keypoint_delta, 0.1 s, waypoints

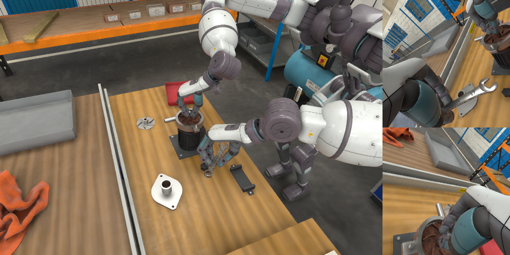R 4 633 770, -1 100 2, -96 -1 29, 3, tips 23 46 153, 30 67 154, 6 72 155. L 85 587 484, -18 98 -10, 90 13 -41, 10, tips 21 -43 153, 29 -73 154, 6 -74 154. Base. Camera 1528, 1 68 73, 100 -2 0

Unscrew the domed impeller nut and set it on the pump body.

R499498502498501505505501493t501515495i499491497m501495498 L499498501492499505510502497t502483494i500512496m500506498 B500500499
